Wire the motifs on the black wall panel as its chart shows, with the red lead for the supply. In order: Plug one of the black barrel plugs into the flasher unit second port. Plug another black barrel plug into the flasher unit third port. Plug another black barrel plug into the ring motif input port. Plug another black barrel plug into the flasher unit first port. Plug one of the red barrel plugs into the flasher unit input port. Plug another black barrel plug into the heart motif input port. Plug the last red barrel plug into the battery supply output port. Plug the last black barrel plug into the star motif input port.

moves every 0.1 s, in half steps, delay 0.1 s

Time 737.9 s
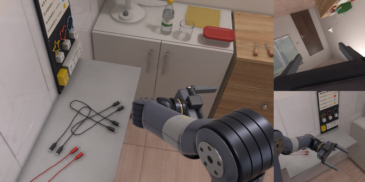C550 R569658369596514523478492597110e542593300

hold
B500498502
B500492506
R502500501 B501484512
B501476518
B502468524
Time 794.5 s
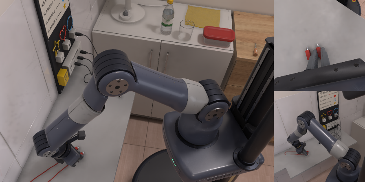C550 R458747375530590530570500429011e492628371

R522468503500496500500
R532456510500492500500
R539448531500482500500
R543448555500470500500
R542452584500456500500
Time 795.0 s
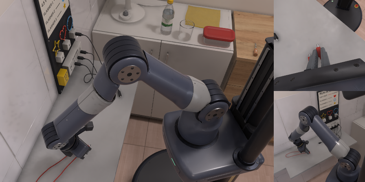C550 R465737379526591533577500436011e499618373

R537458602503446499500
R527468603503442499500
R521476598502440501500
R516480595502438501500
R509484590503440499500
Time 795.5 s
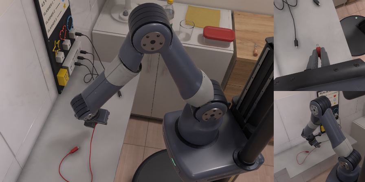C550 R473727408503591542600501490011e516602387

R506484591503440499500
R505484590500438500500
R501482588500438500500
R498482585502440501500
R495484576502448501500
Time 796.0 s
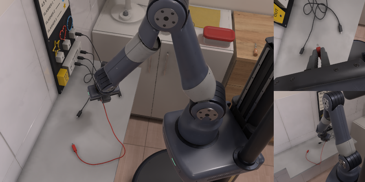C550 R474723430482591538591501542011e524597398

R494488563503456499500
R490488558503458499500
R489486553502464501500
R488486547500470500500
R485488548501470498500
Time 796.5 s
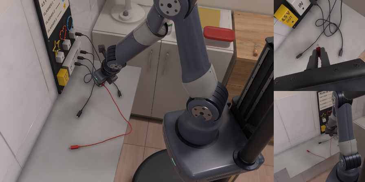C550 R471720448467590527566501575011e531596410

R483488547503468499500
R472488546502466501500
R457488550500464500500
R450488553500462500500
R445510543502462501500
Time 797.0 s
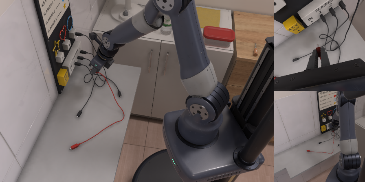C550 R461717462460590515538501592011e529599419

R437538530502464501500
R444548518501474498500
R462544510500484500500
R476534503
R484524502502498501500
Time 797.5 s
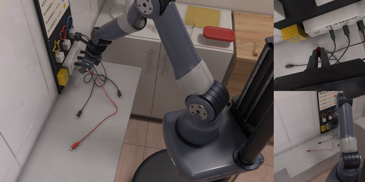C550 R449728467457590507518501598011e518610429

R490512501
R498504499
hold
hold
hold
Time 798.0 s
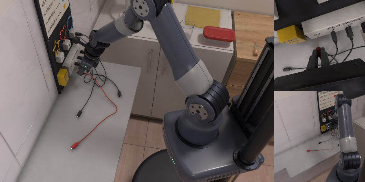C550 R447730467457590507518500598011e516612429

hold
hold
R499498497
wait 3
R496500507
R490500515
R486500517
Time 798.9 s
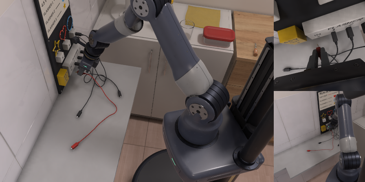C550 R446730468457590507518501598011e516613430

R486500510
R488500504
R489498502
R490498501
R490498501
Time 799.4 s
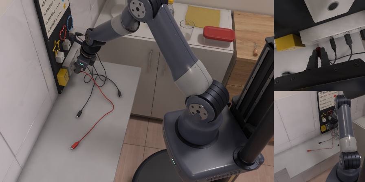C550 R443730470457590507518500598011e514614431

R489498502
R486498503
R483498503
R481498504
R481498504501500503500
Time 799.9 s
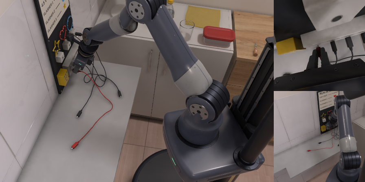C550 R441730470459591507518501598011e513615431

hold
hold
hold
R494498501
R498500499
R501500498
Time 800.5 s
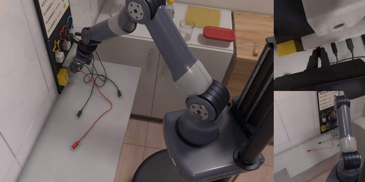C550 R440730470458591507518501598011e512616431

R504500498
hold
hold
R504498498500500500511
hold
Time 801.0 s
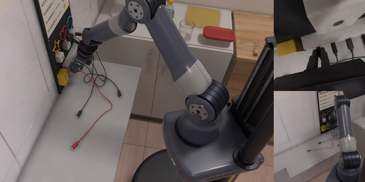C550 R440730470457590507518501598011e513615431

R503498499
hold
R503496499
R506488499
R509472497500498500500
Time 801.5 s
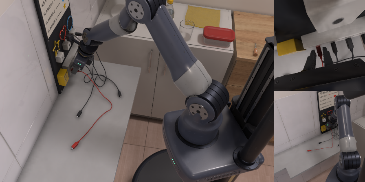C550 R441730470457590507518501598022e513615431

R515456496500494500500
R521444490500482500500
R527438482500464500500
R530456467500452500500
R529494450500444500500
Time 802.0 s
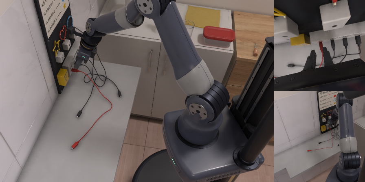C550 R446716467456590499498500600022e522607427

R521518440500440500500
R515524438500440500500
R512524438500438500500
R511522440501438498500
R508522438500438500500
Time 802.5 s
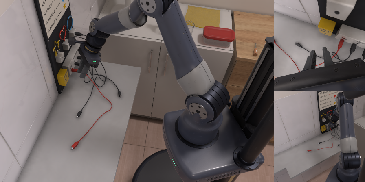C550 R451720453462590478449500586022e520608428

R506524434500438500500
R504526433500442500500
R505528431500448500500
R502532439500460500500
R499534448500472500500
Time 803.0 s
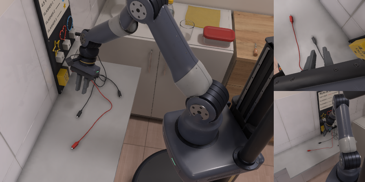C550 R452727435480590462411500546022e513612426

R497530462500486500500
R497522479
R498514492
R501504498
hold
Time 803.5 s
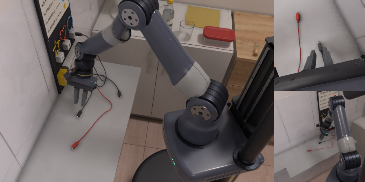C550 R451735426485590459406500534022e507616424

hold
hold
R501504496
R500512493
R497526491
R496536488
